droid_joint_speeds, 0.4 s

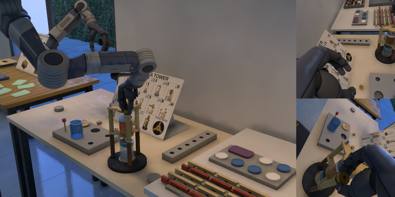R joints 58 61 -77 61 95 -94 -102, 466 -314 268, 0 0 -100, -21 98 0, 20, tips 15 30 124, 24 63 125, 6 65 125, -10 40 59, -21 40 53. L joints 26 33 -14 98 54 -107 -13, 462 157 397, -24 -35 -91, -82 58 0, 32, tips 15 -24 124, 24 -70 125, 6 -70 125, -10 -40 66, -21 -39 60. Torso joints 735. Base. Camera 131 -1524 772, 31 89 -35, 94 -33 -2

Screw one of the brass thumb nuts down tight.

[0.75, -0.43, -0.08, 0.92, -0.64, 0.85, 1.83, 0.95, -0.002, 0.001, -0.001, -0.001, -0.004, -0.001, 0.000, -0.003, -0.001, -0.002, 0.004, -0.005, -0.001, 0.003, -0.002, 0.00, 0.01, 0.00, -0.01, 0.00, 0.00, 0.00, 0.67, 0.000, 0.000, 0.000, 0.000, 0.000, 0.000, 0.000, 0.000, 0.000, 0.000, 0.000, 0.000, 0.000, 0.000, 0.000, -0.001, 0.000, 0.000, 0.000]
